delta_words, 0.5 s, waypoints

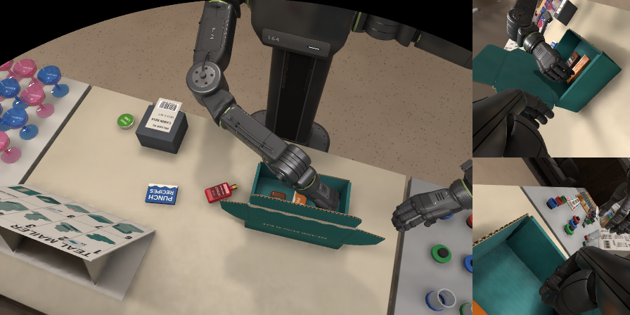R 205 876 333, -1 98 -18, 97 -3 -24, 0, tips 12 39 103, 18 43 106, 4 41 105, -11 42 103, -23 44 92. L 391 790 268, -11 95 -30, 99 9 -7, 62, tips 13 -3 104, 18 -77 105, 3 -77 105, -10 -77 102, -23 -78 91. Base. Camera 942, -2 87 49, 100 2 0

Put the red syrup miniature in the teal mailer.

R left 1 down 47 tipaway 0t501496500i500505500m499507500r500510501l499510502 L right 0 tipaway 0 open 1t500500501r499500500l500501500 B500500500
